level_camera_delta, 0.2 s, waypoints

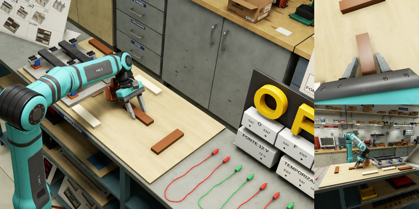R -16 1230 1343, 37 85 -37, -71 0 -70, 52. Camera 2119, 3 66 75, 100 -5 0

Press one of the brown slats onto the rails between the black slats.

R500497500513500513500
